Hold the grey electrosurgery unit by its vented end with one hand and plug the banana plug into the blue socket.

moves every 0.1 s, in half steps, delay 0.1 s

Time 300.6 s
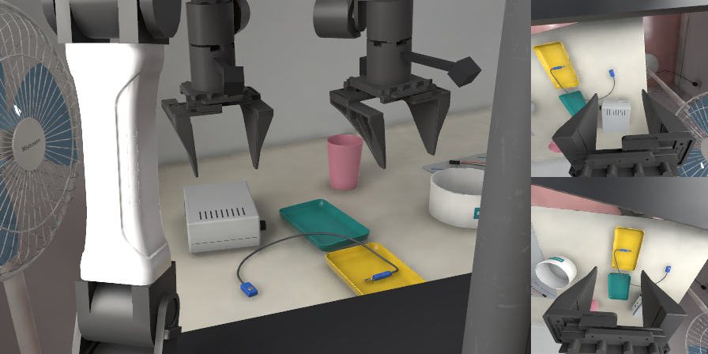C522 R541563428499600499404499471075 L483563421500600500404500472075

hold
R498504499501494503500 L498504508501494498500
R498508499503482508460 L496510521502484496468
R497516501503472511460 L494516533501474494500
R496520503507464513471 L491518538502468492500
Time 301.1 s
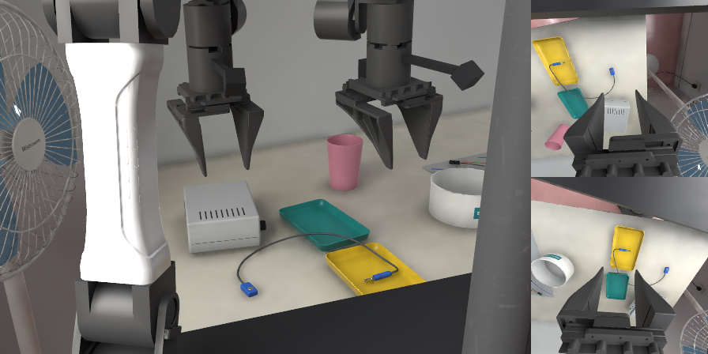C522 R541565428496600500407496463035 L483564424502600501407502464043

R495524504508462515500 L490518542504464493500
R497526505508460515500 L490516545504464493500
R496528507506460514500 L490516546505464491500
R496528512506462514500 L490518546505462491500
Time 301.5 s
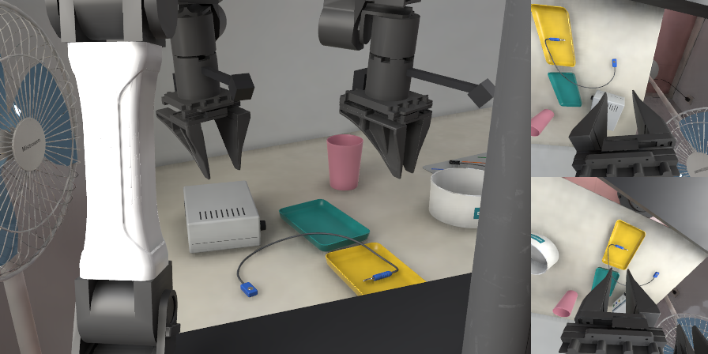C522 R540570430487599503420491441024 L481568432507600504418507443043

R495528509508460515500 L489520544504462493500
R497528510508462515500 L490524540502462492500
R498528508508462515500 L491526538502464492500
R496530507506460514500 L490524537502464492500
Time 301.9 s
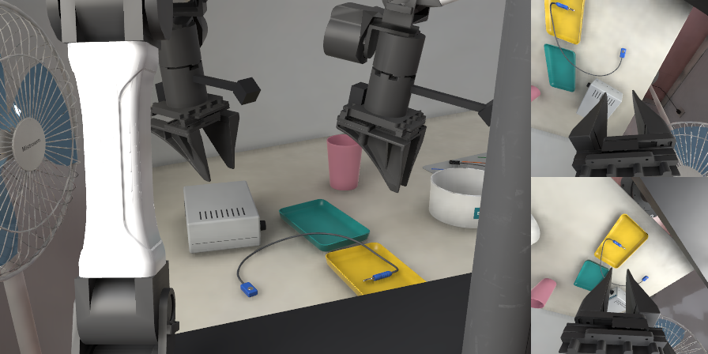C522 R539575432477597503439487422024 L479572440510599508435513425043

R496530507506460514500 L490524537502464492500
R495530509508460515500 L489526539502462492500
R496530507508462515500 L491528538502462492500
R496532507508460515500 L491530538502462492500
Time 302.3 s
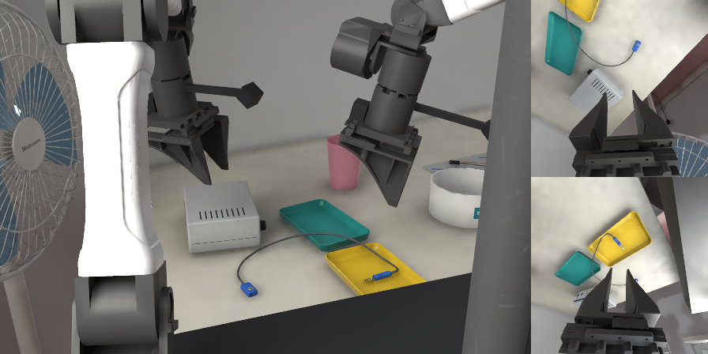C522 R539581433467595500462487408024 L477576447512598513455517412043

R497536505507460513500 L490530537502464492500
R497542505505460512500 L490530537502464492500
R498546504505460512500 L491532536502462492500
R498546504505462512500 L491534534504462493500
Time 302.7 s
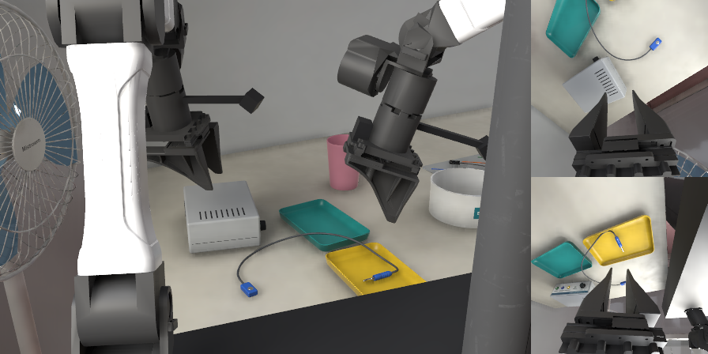C522 R538589434460592494489489401024 L475581454513597518478521405043

R499546502505462512500 L490538533504464493500
R499546502504462513500 L489540530503466495500
R501546503505464512500 L489540526500468496500
R501544503505470512500 L491538518500472496500
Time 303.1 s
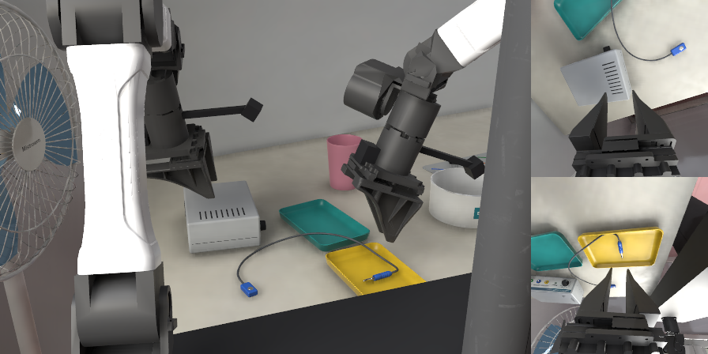C522 R538598434455588487516494402024 L473588461512596524503523403043

R499540502504474509500 L494538512502478496500
R500536500503480508500 L495536504502482496500
R500528500500486504500 L496528503501486498500
hold
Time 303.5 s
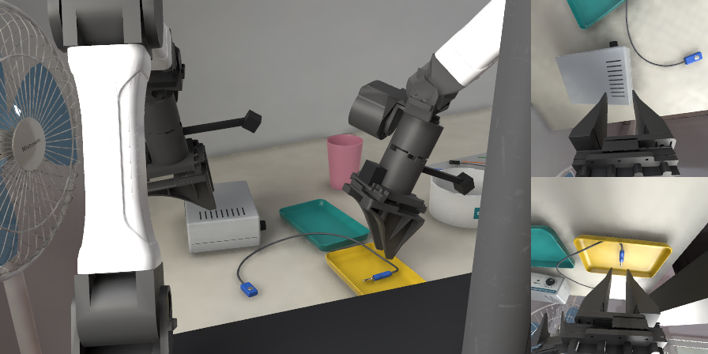C522 R537603435453586483527496404024 L473593462511596526513525404043

R503508499500498500500 L496510500
hold
hold
R504508502499498502500 L503514499498500499500
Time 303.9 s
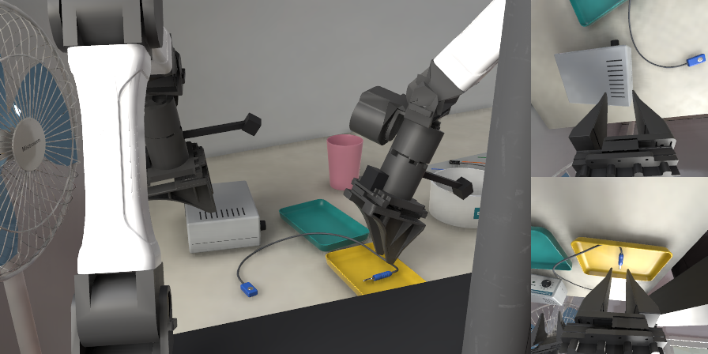C522 R538604434453586483528496404024 L473593462511596527514525404043

R504518502496498503500 L511524501499504497500
R504528500495498502500 L512532504
R505534498495498502500 L510536503
R505532498 L506534501501502498500
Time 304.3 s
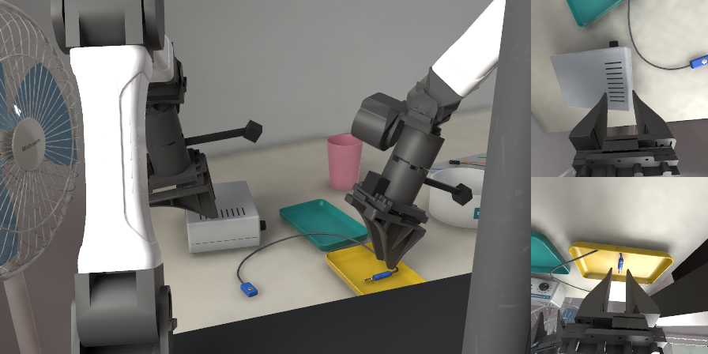C522 R538608435452585480529494405024 L475597463512596527513525404043

R503526499497498501476 L504530502
R500518500 L510540485492504498500
L517560459480508499500
L522582432469512500500
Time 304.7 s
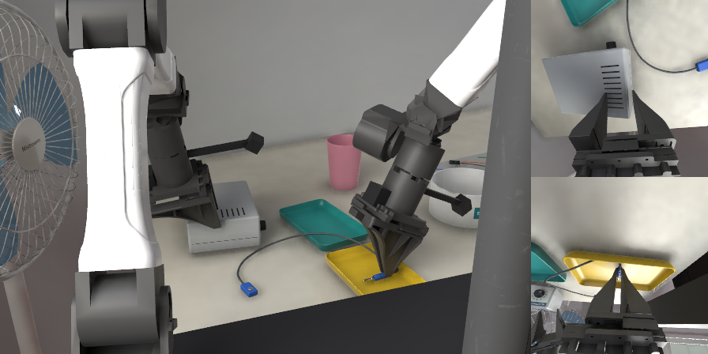C522 R538611434452585479530494405007 L475601463513596527512525404043

L528606406457514500493
L536628379445516501500
L541652346432520501500
L543658335428520499500
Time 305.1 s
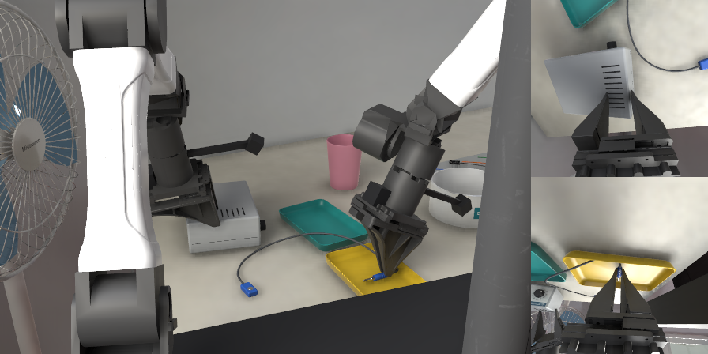C522 R538611434452585479530494405007 L475602463512596526509525404038

L543658335428520499500
hold
L540646340
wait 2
R503490506502500501500
R502462519506502501500
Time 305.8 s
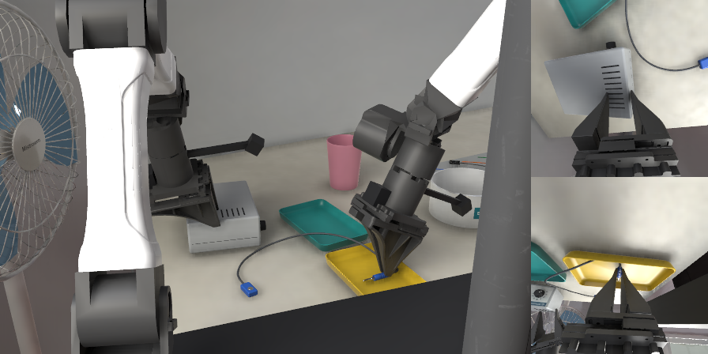C522 R538610435451585479530494405007 L476603462513596525508524403038

R498432535510506503500
R488414554512510504500
R478424574510512503500
R467446589507512499500
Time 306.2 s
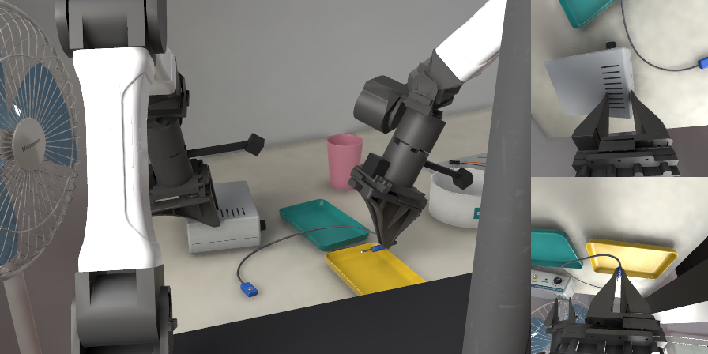C522 R537598443450586486525499403007 L476603462513596525508524403038

R457466600505512498500
R450478600505512498500
R445490602504512500500
R442498603506512501500
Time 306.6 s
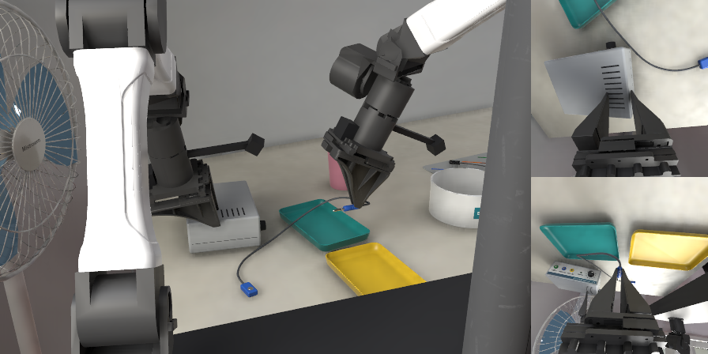C522 R528592462449586494517503402007 L476603462513596525508524403038

R441506605505510498500
R440510599505510498500
R435516590505510498500
R432520575504508500500
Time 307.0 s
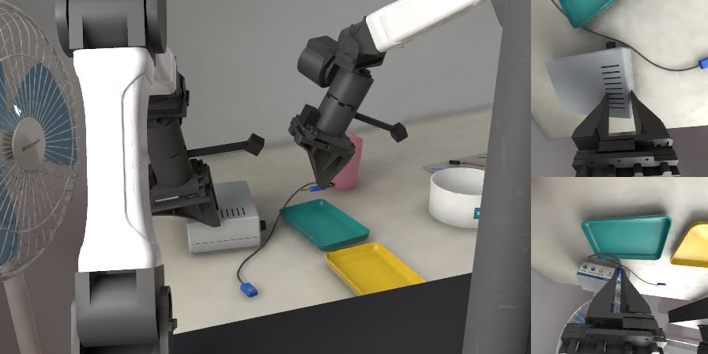C522 R515593481449586501511508401007 L476603462513596525508524403038

R437526564503508499500
R446532548503506499500
R456534529501506498500
R466532514501504498500
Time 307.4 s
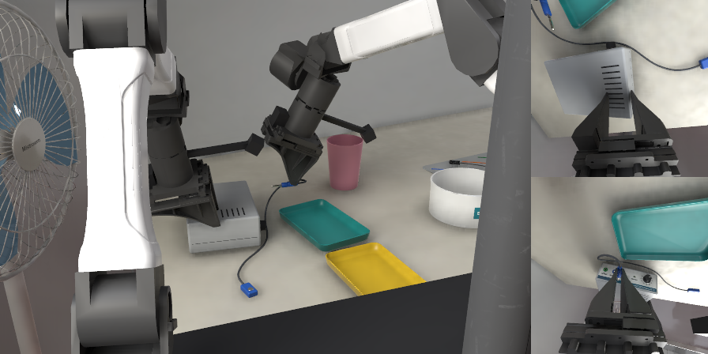C522 R505598492448585505507510401007 L476603462513596525508524403038

R475522505
R488514501
R496506500
hold
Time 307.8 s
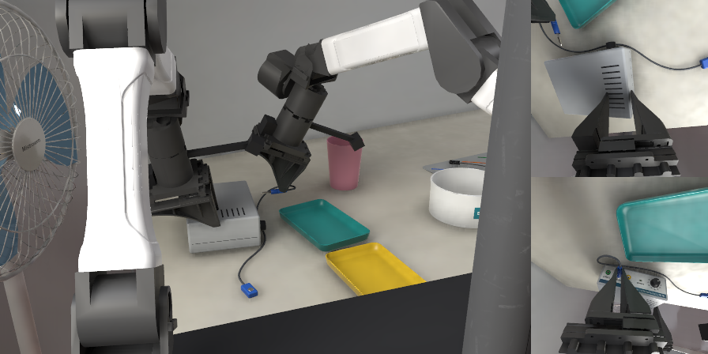C522 R502600493449586506506511401007 L476603462513596525508524403038

hold
R496512500499500502500
R488526501497498505500
R481532497
R482532495498498504500
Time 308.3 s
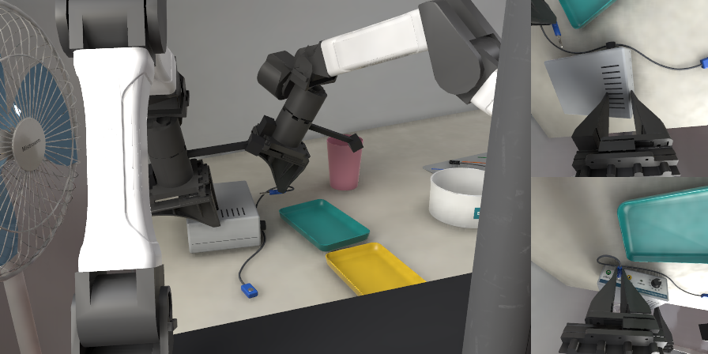C522 R500603493446584505507510401007 L476603462513596525508524403038

R490522502
R493512501
R496506500500500500500
hold
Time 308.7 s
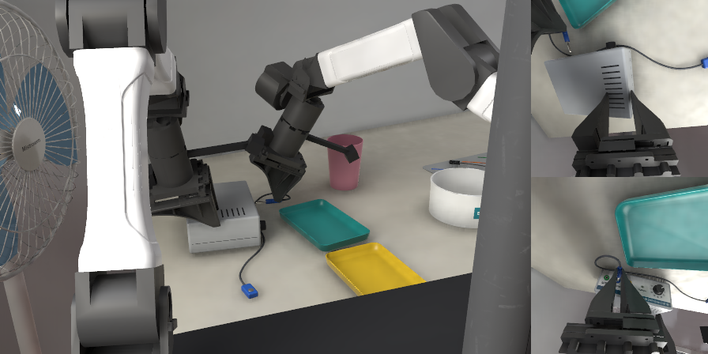C522 R499605493446584505507510401007 L476603462513596525508524403038

hold
R493506496
R488508496
R488508498
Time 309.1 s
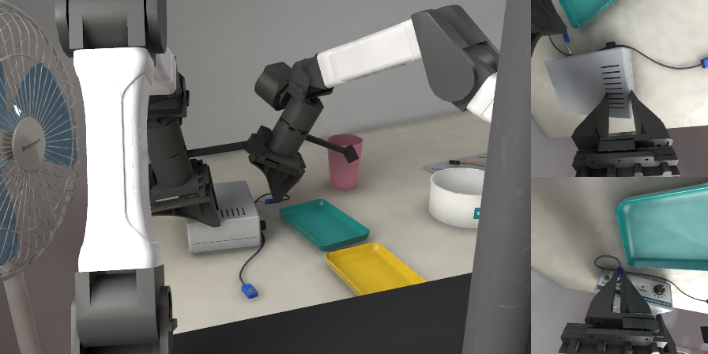C522 R498606493446584505507510401007 L476603462513596525508524403038

R489506499
R488502496499500502500
R482498495500498504500
R474496493502496505500
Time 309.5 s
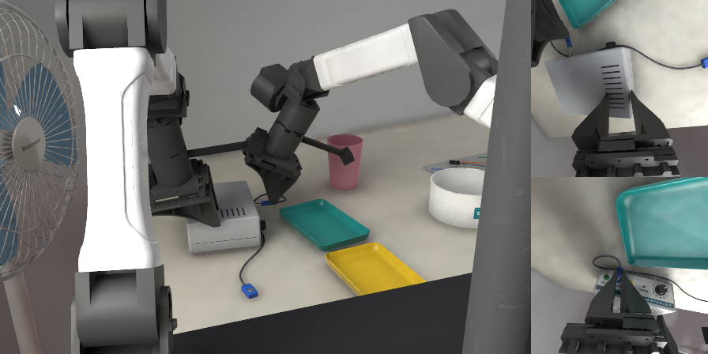C522 R497606493445584505507510401007 L476603462513596525508524403038

R464492491502496510500
R466488491502496510500
R466490491
hold
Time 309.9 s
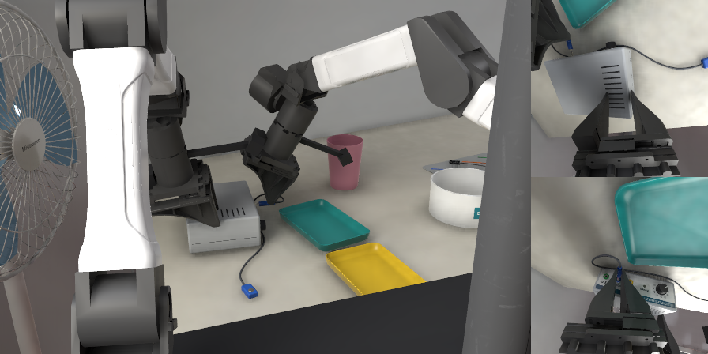C522 R496606492445583505507510401007 L476603462513596525508524403038

hold
R430474479503486520500
R393458467506478532500
R366440455507472542500
R344422444509466552500
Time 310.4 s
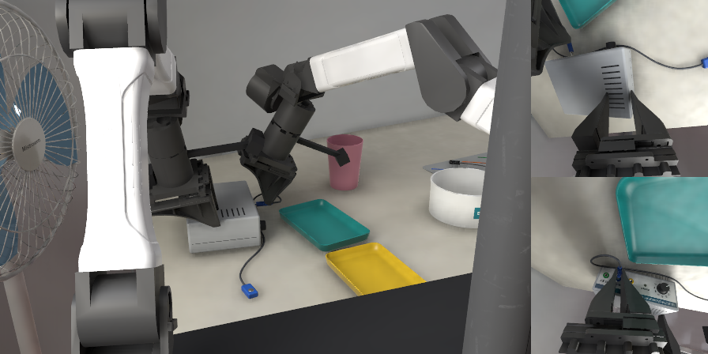C522 R494606492444583504508510401007 L476603462513596525508524403038

R316402429510458564500
R292382415513452574500
R267362397515444584500
R247346385515436593500
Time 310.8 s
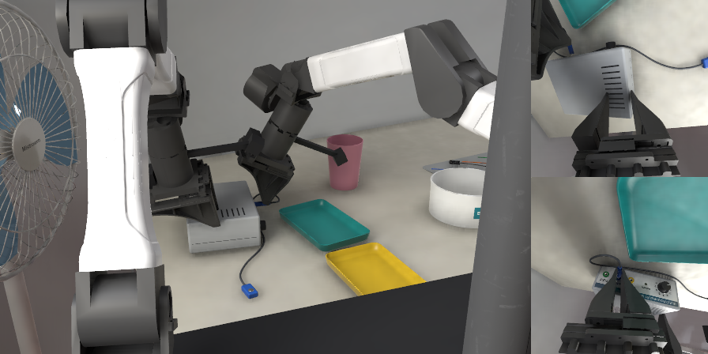C522 R491605491443582504508510401007 L476603462513596525508524403038

R250342382515436593500
R263346384514438591500
R291368394511444578500
R322392404508452563500
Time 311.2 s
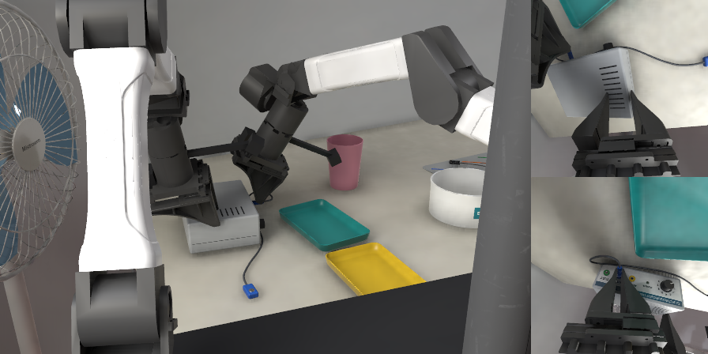C522 R488605493441580506508513401007 L475603462513596526508525403037

R351410418505462552500
R377430434501470541500
R407452445500478530500
R436468458499486520500
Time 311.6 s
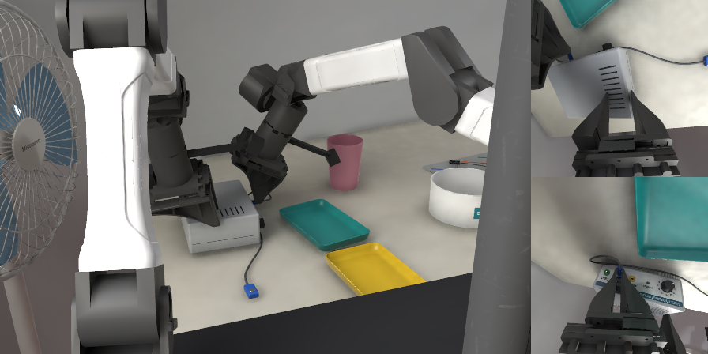C522 R489605493442581505509513401007 L475603462513596526508525403037

R469486468496494507500
R500504478494500495500
R532516485493506483500
R555526490492512476500
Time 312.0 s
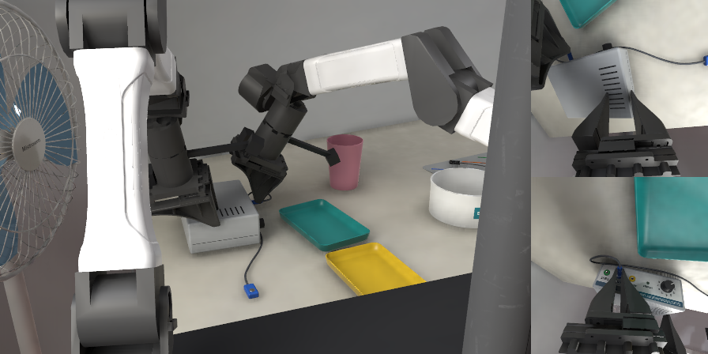C522 R490606494443582506509513401007 L476603462513596526508525403037

R537518485491508482500
R512510477491502491500
R511508479492502494500
R512508481
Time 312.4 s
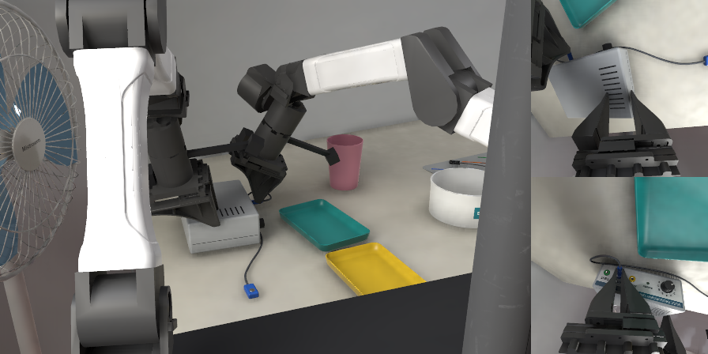C522 R490606494444582507509514401007 L476603462513596526508525403037

hold
hold
R510508480490502493515 L535624367442512499514
R513504480 L528600398454508498500
R518486482492504494500 L521582421462504499500
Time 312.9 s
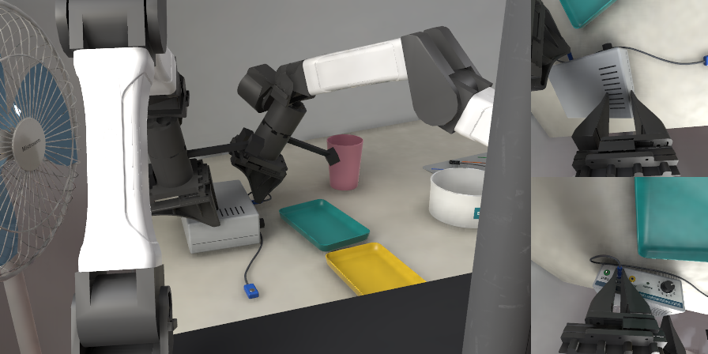C522 R491606493445583505509512401022 L476602463513596527509526404051

R522466489495504497500 L514560451474500498500
R528442490497502501500 L505534478485496499500
R534424495 L499506497496494498500
R543416500 L497478496500496500500
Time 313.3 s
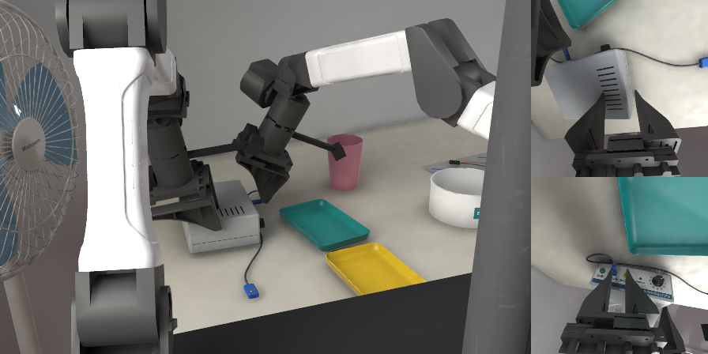C522 R495600491446584504508510401022 L475601463514595527511526404051

R547416504 L496450487501498503500
R545428505500500500500 L497426471504498502500
R537444503 L496414464
R523468499 L497426458504498500500
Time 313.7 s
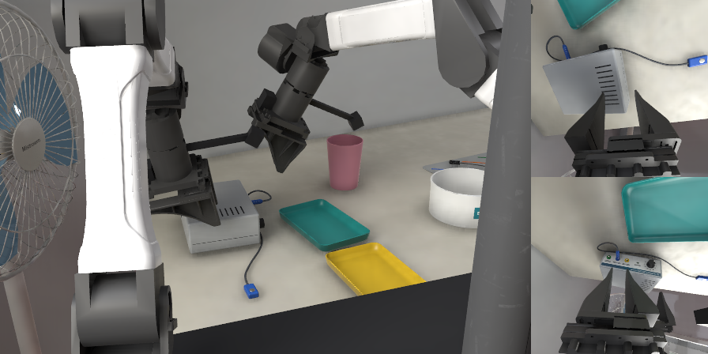C522 R504585492445584505507510401022 L475591458513595528512526404051

R510482498 L497446453
L498466452
L498476456
L499482472
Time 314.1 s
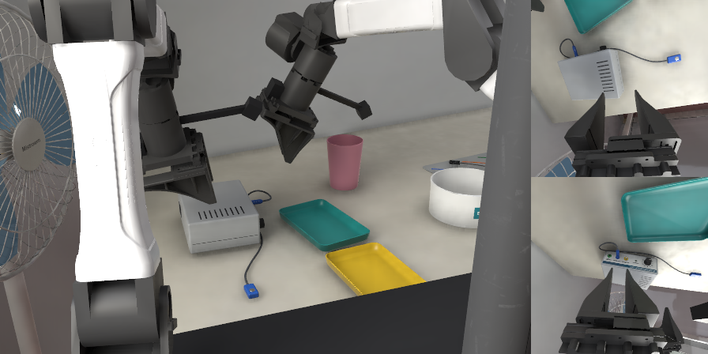C522 R505584492446584504507510401022 L474583450512595528513526404051

hold
hold
hold
hold
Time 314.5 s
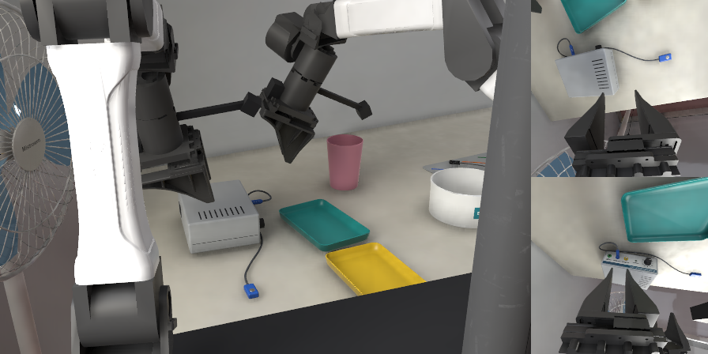C522 R505584492446584504507510401022 L474582449512595528513526404051

hold
hold
hold
hold
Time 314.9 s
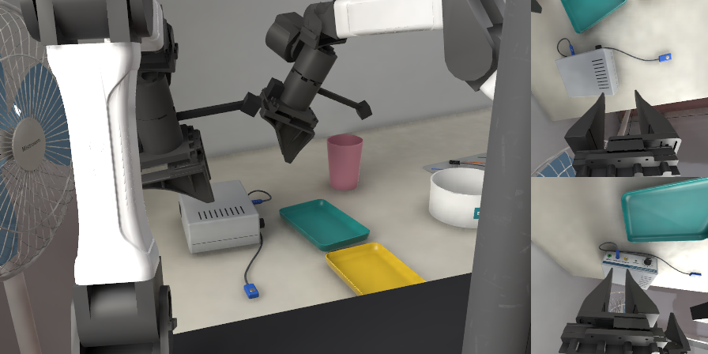C522 R505584492446584504507510401022 L474582449512595528513526404051

hold
hold
hold
hold
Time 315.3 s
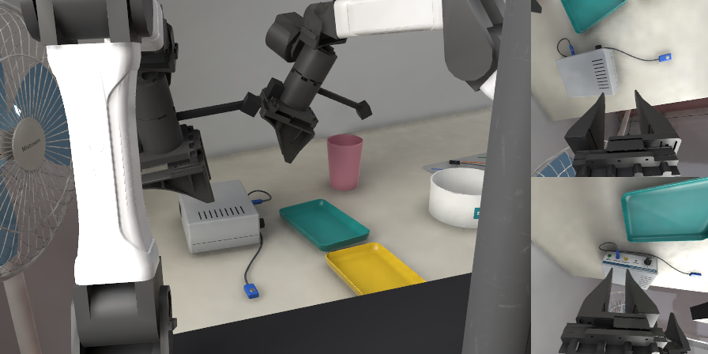C522 R505584492446584504507510401022 L474582449512595528513526404051

done
